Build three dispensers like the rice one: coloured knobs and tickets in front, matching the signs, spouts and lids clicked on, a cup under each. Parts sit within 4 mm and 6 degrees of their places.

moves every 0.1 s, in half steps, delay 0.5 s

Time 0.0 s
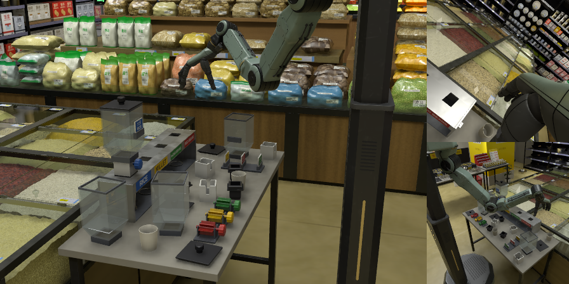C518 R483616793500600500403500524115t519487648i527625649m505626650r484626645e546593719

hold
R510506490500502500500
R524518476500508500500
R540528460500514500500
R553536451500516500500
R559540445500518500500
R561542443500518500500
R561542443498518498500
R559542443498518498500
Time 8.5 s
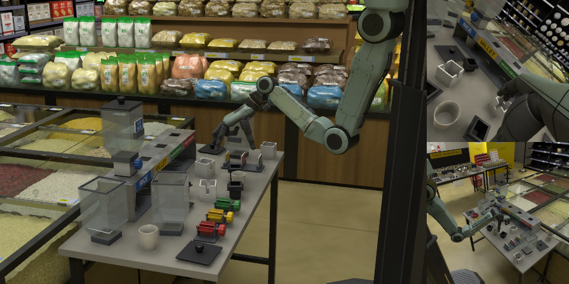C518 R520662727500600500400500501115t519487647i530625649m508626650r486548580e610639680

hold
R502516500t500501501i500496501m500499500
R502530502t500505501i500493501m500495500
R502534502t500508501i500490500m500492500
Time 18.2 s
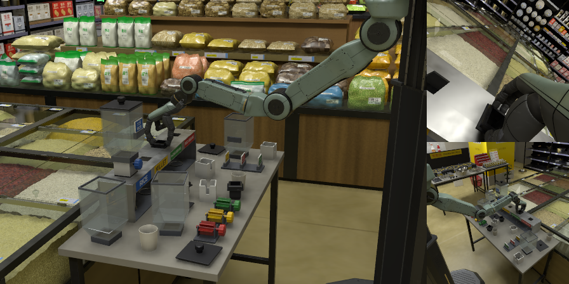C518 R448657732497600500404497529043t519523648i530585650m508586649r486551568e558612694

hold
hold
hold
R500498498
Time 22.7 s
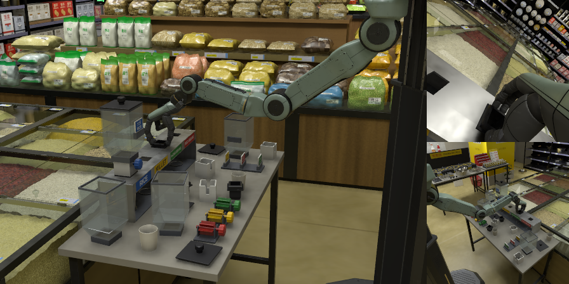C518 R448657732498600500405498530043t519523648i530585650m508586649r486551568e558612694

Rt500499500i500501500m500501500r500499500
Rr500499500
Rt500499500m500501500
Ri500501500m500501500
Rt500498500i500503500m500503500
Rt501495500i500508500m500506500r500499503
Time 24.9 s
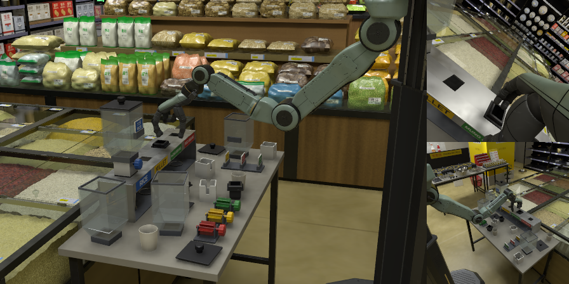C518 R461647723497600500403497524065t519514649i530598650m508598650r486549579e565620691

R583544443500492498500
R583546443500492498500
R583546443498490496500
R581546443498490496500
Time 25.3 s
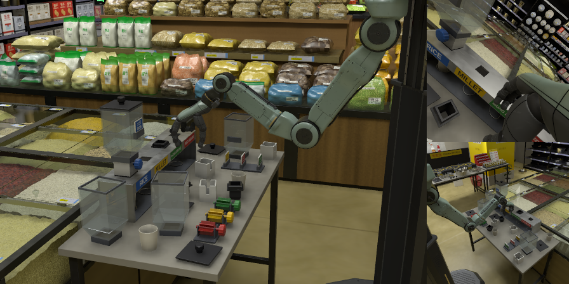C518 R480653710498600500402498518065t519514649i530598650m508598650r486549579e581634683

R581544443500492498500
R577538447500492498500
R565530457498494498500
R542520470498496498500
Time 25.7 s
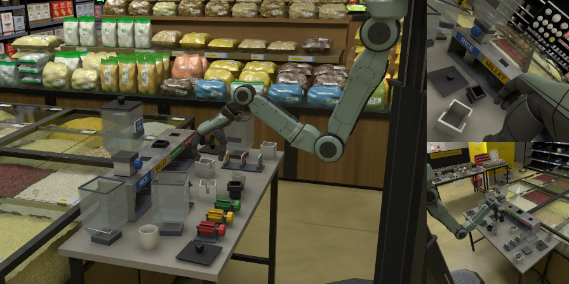C518 R498663698499600501401498512065t519514649i530598650m508598650r486549579e599643674

R518508488
hold
hold
hold
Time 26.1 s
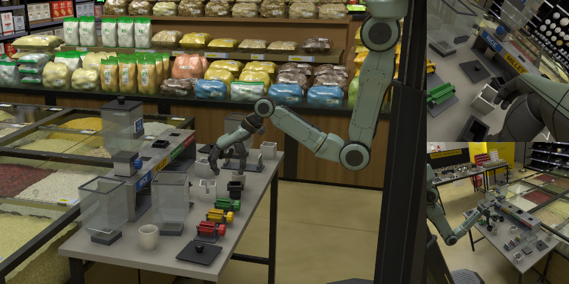C518 R515671686499600501400499506065t519514649i530598650m508598650r486549579e619648667

R500520500500498500500t500504500i500497500m500497500
R500538502t500505500i500495500m500495500
R500540502t500505500m500495500
R500530500t500504500i500495500m500495500
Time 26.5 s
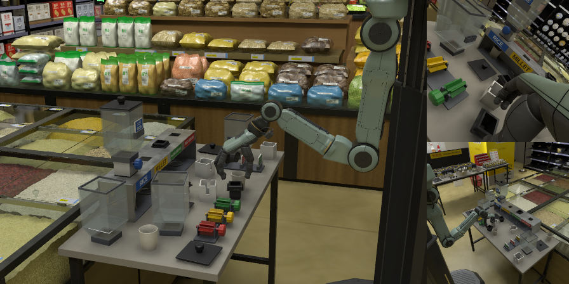C518 R519673684500600500400500504065t519514649i530598650m508598650r486549579e626648665

R500516498t500504500i500495500m500495500
Rt500504500i500495500m500495500
R500500500t500504500i500495500m500495500
Rt500499500i500495500m500495500
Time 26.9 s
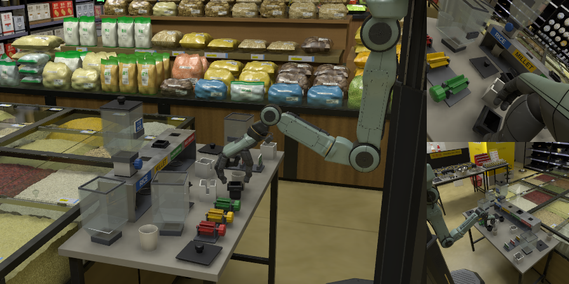C518 R519678684500600500400500504057t519518649i530594650m508594650r486549579e627648664

Ri500495500m500501500
Rt501507499i500498499m500498499
Rt502521496i500494498m500492497r500500497
Rt503532493i499488497m500486496
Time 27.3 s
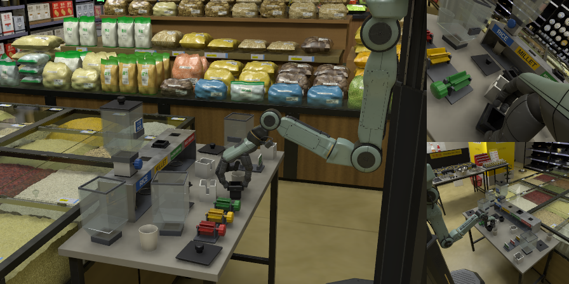C518 R519681684500600500400500504048t519522649i530589650m508589650r486549579e628648664

Rt503532492i498485497m500485496r500500496
R500496500t502532492i498484497m499484495r500500497
R498474500m499483495r500500497
R494450502500502500500t503531492m499483494r500501497
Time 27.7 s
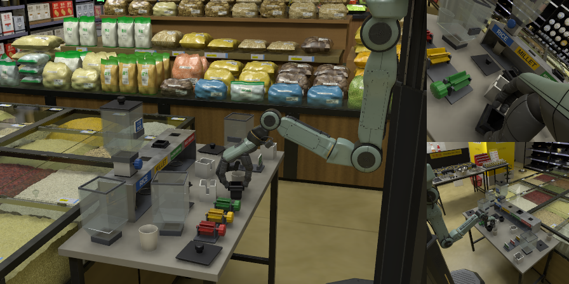C518 R519681684500600500400500504046t519522649i531586650m508587650r486549579e628648664

R478430504500504500500r500501497
R458422506500506498500
R436426509500506498500r500501497
R424440511500506500500
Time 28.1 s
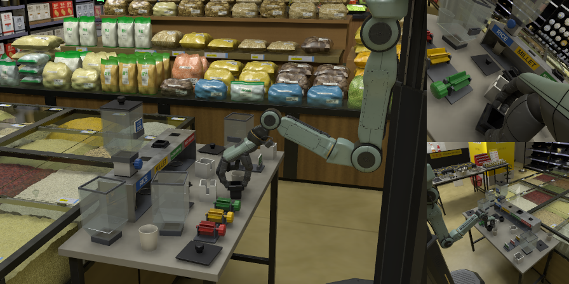C518 R519680684500600500400500504043t519524648i530586650m508587650r486549575e628648664

R418448513500506500500r500501497
R414452513500506500500
R410456513500508500500
R410462513500508502500
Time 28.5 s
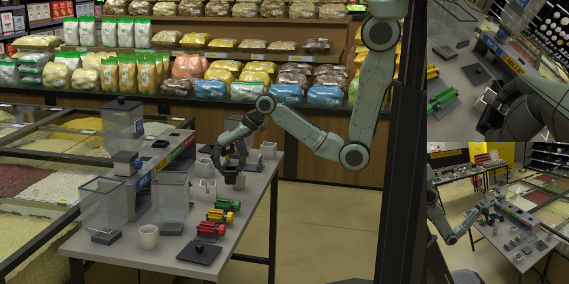C518 R512665685500600500400500507043t519524649i530586650m508587650r486550571e619648667

R410464513500508502500
R408464513500508502500
R408464513500508502500
R408466515500508502500
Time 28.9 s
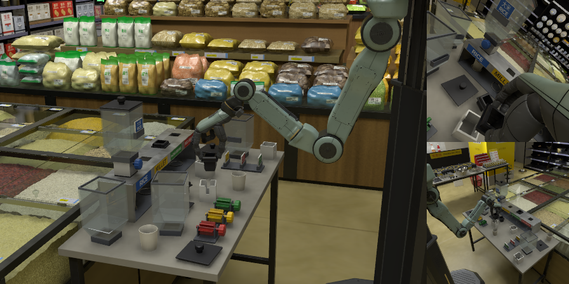C518 R494654688501600500401501512043t519524649i530586650m508587650r486551568e597643671

R406472515502508502500
R406480515502508502500
R410494513500508502500
R414506513500508504500
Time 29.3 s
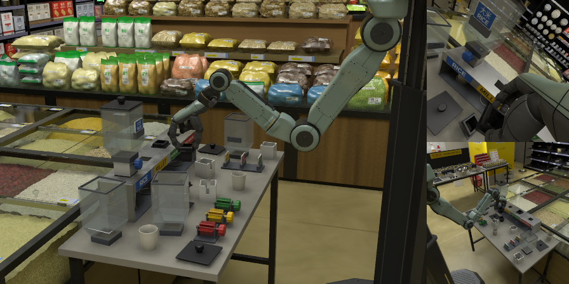C518 R474646690501600499402501518043t519524649i530586650m508587650r486551568e578633675

R424518511502508504500
R440524509502506502500
R466518506
R488508502
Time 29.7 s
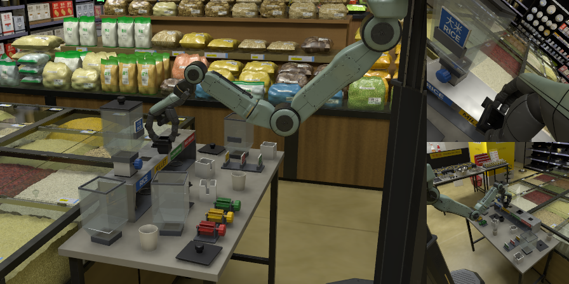C518 R453640694502600500403502524043t519524649i530586650m508587650r486551568e561620677

hold
hold
hold
R500502502500500502500
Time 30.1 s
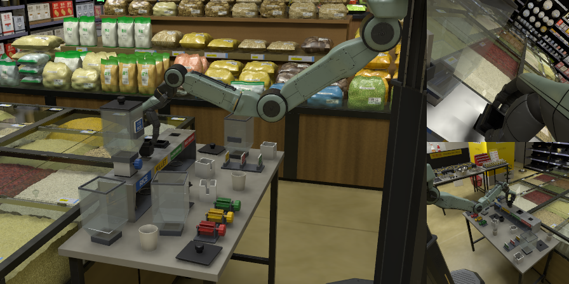C518 R438644696502600500404502529043t519524649i530586650m508587650r486551568e550608677

R500502502500502502500
R500504502500502506500
R500510502502502506500
R502520502502502504500
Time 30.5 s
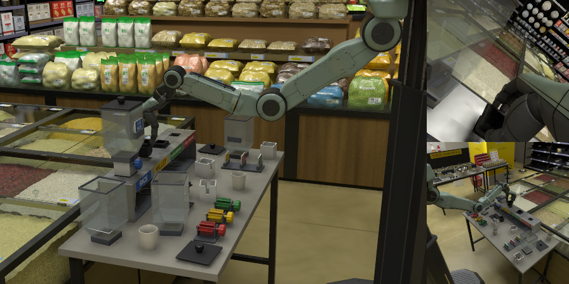C518 R437644696501600500404501529043t519524649i530586650m508587650r486551568e549607677

R500526500
R500530500
R500530500
R500530500t505532492
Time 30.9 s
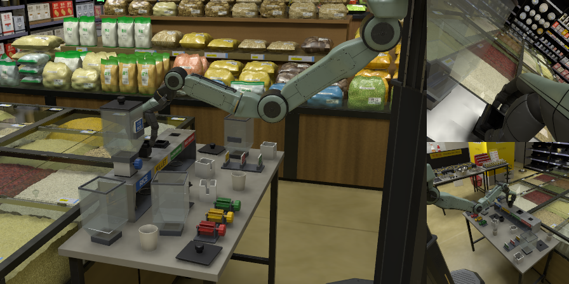C518 R437645696498600500405498530043t519524649i530586650m508587650r486551568e550609677

R500528500
R500522500
R500518500
R500518500
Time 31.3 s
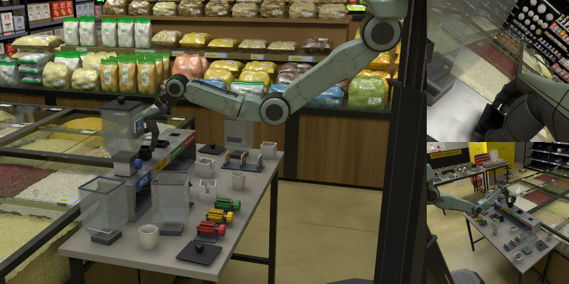C518 R437651696497600501405497530043t519524649i530586650m508587650r486551568e552611677

R500520500
R500528500
R500536500
R500542500t503532491m500485495
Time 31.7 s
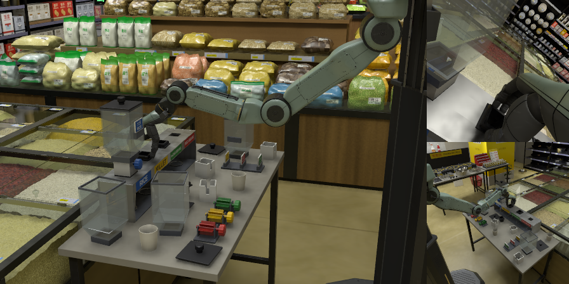C518 R437657696497600501405497530043t520524649i530586650m508586650r486551568e553612677

R500548500
hold
R500542500
R500528500
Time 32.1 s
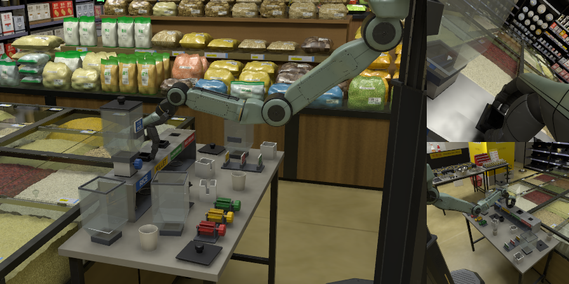C518 R437657696496600501405496530043t520524649i530585650m508586650r486551568e553612677

R500514500
R500504500
R502498500
R500496500
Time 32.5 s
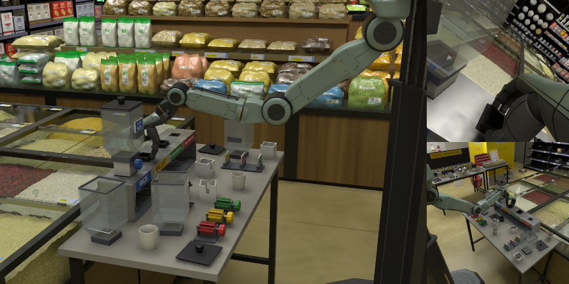C518 R437657696496600500405496530043t519523648i530585650m508586649r486551568e552611677

hold
hold
Rt501520496i499491498m500491497
Rt500503500i500498500m500498500
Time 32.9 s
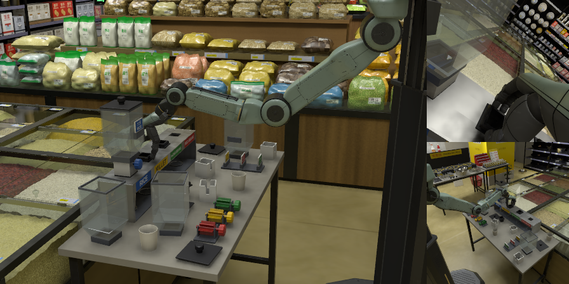C518 R437657696497600500405497530043t519523648i530585650m508586650r486551568e553612677

Rt500499500i500501500m500501500
hold
Rt500500499i500501500m500502500
Ri500501500
Rt500497500i500504500m500504500
Rt500494501i500508500m500507500r500498505
Rt500491501i500510500m500509500r500497507
Rt500496501r500497508
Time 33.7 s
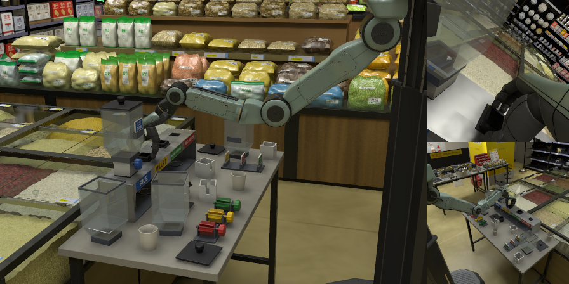C518 R437657696497600501405497530047t519521648i531587650m508587650r486551568e553612677

Rt500499500r500499506
Rr500500504
R502490500r500501503
R502466500500496498500
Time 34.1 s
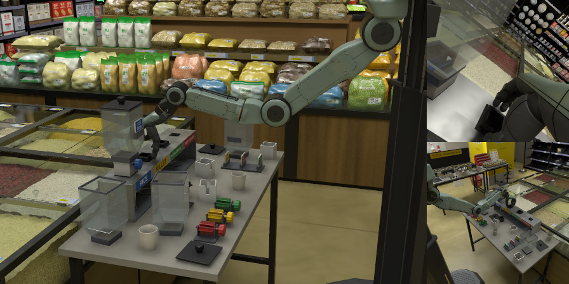C518 R437657696497600501405497530058t519516648i531593650m508593650r486550571e553612677

R510450496500488498500
R528452492500476500500
R552472487500468500500
R568490481500464498500
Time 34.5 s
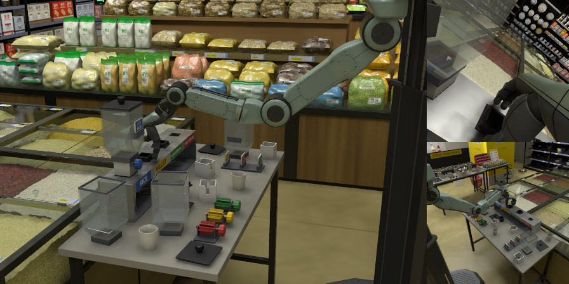C518 R437657696497600501405497530065t519514649i531598650m508598650r486548578e553612677

R576506477498464498500
R574516477498464498500
R568524481500464498500
R558528485500464496500
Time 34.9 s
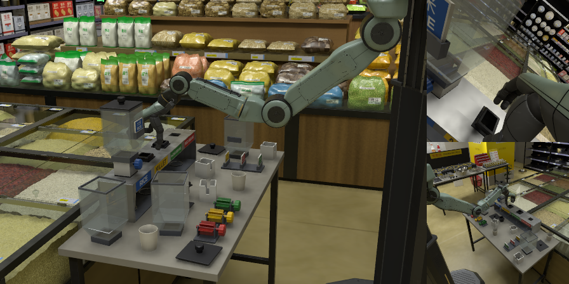C518 R441647695497600501402497518065t519514649i531598650m508598650r486549580e554613678

R548530487498464496500
R540532488498464498500
R536534490500464498500
R528536492500464498500
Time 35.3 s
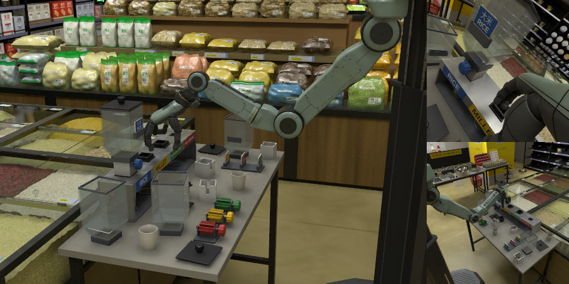C518 R457649691497600500400497491065t519514649i531598650m508598650r486549580e565623679

R522540496500464498500
R514540498500464498500
R506538500500464498500
R500540502500466498500
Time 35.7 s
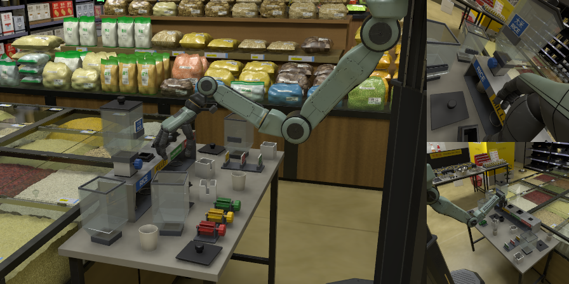C518 R467655688498600500407498464065t519514649i531598650m508598650r486549580e572628680

R496540504500466500500
R492538504500466500500
R492530504500470500500
R496516502500484500500
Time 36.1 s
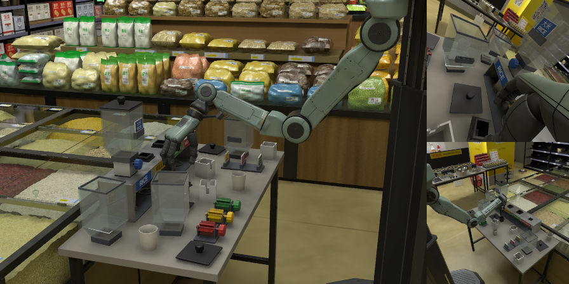C518 R472664687499600500420499440065t519514649i531598650m508598650r486549580e573629683

hold
hold
hold
R500516500t500503500i500497500m500497500
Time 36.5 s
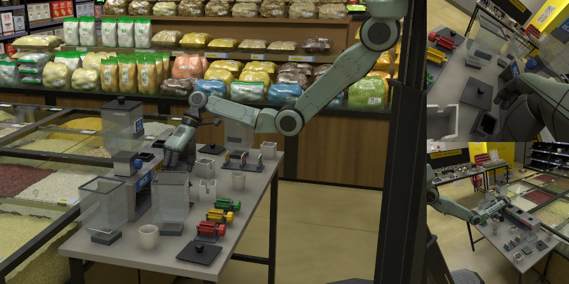C518 R471672688499600500439499421065t519514649i531598650m508598650r486549580e567624686

R500534500502500498500t500505500i500495500m500495500
R502536498m500495500
R500526498t500504500i500495500m500495500
R502516500t500504500i500494500m500495500
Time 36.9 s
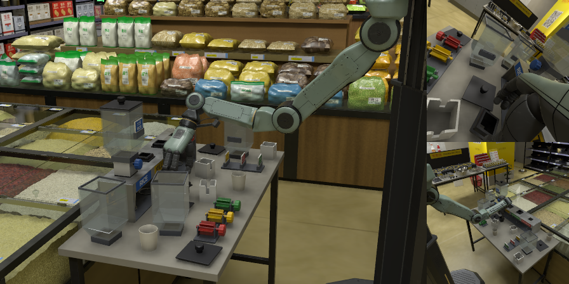C518 R470673688499600500442499419065t519514649i531598650m508598650r486549580e565621687

Rt500504500i500494500m500495500
Rt500504500i500494500m500495500
Rt500504500i500494500m500495500
Rt500499500i500497500m500494500
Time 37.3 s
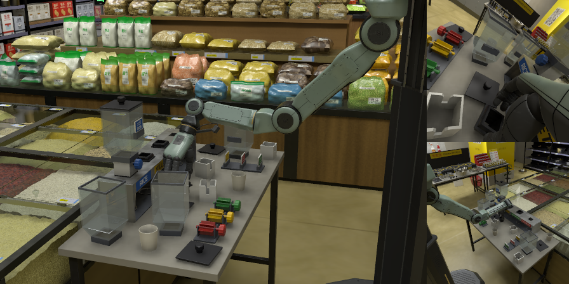C518 R470680688500600501442501419056t519518649i531593650m508593650r486549580e565621687

Rt500506499i500496499m500497499
R500500500t501520496i499491497m500493497r500500497
Rt503532492i498487496m499488495
Rt503534491i498485496m499486495r500500496
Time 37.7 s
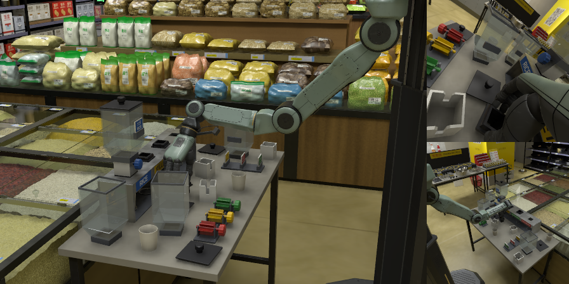C518 R471681688500600501442501419047t519521649i531587650m508587650r486549580e565621687

R500494500500502500500i498484497m499484495r500500497
R500472502500506500500t503532492i499483496r500500497
R504450508500512500500r500501497
R518440526500524500500r500501497
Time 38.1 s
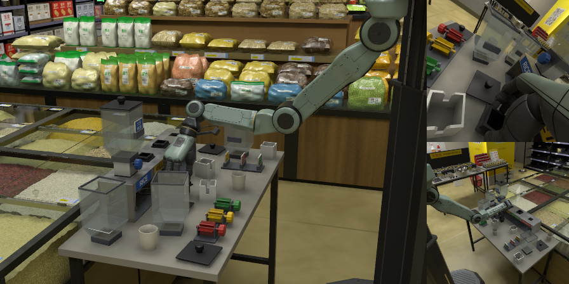C518 R471681688500600501442501419044t519522648i531585650m508586650r486549578e565622687

R529440546500534500500
R537444564498536500500m500484494r500501497
R537448576498536500500
R529450582500536498500r500501497
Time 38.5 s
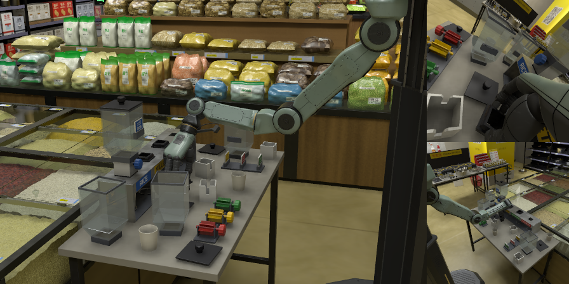C518 R471677688500600501439501421043t519523648i531585650m508586650r486549574e565622686

R519448582500536498500
R509448584500538498500
R501450584500538500500
R493452584502536500500
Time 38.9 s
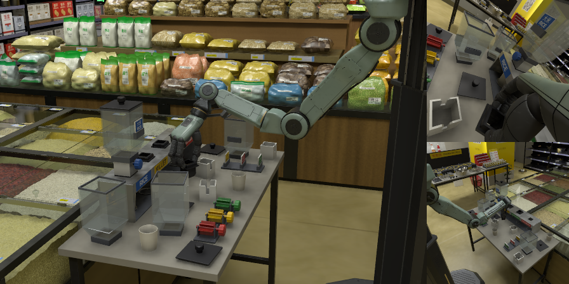C518 R477664700499600500422500438043t519523648i531585650m508586650r486550570e573627688

R487456586502536498500
R477460588502536500500
R469470590502536500500
R463480592502536500500
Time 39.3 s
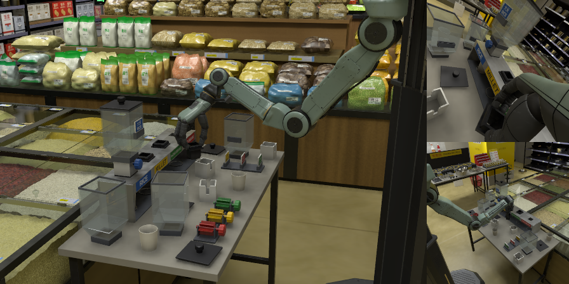C518 R480652718500600500407500463043t519523648i531585650m509586650r486551568e576628694

R455490593502536500500t505532492r500501499
R449500591502536502500
R447506587502534502500
R455510573502528502500
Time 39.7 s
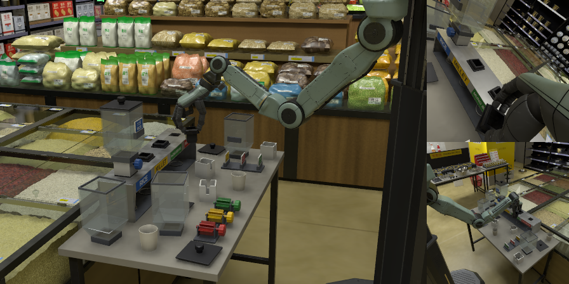C518 R476643737500600500401500490043t519523648i531585650m509586650r486551568e572622701

R463510556502520502500
R480508530504512502500
hold
R500502498
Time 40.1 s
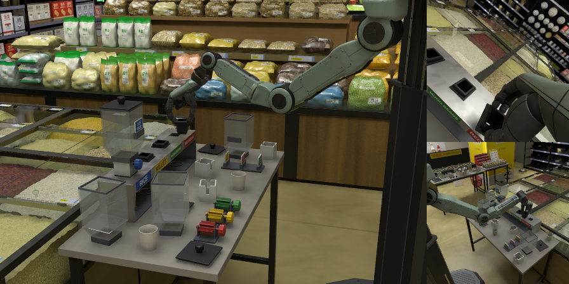C518 R466642757501600499401501517043t520523648i531585650m509586650r486552567e565610709

hold
hold
hold
hold
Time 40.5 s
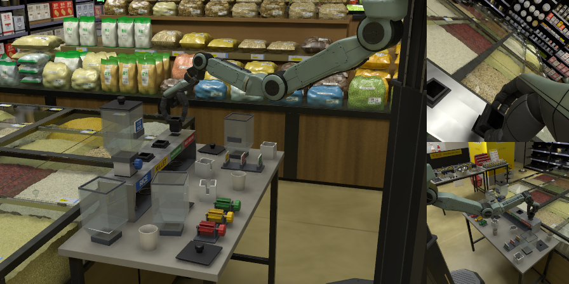C518 R460644768501600500405501530043t520523648i531585650m509586650r486552567e559599714

R498500498
hold
R500500500
hold
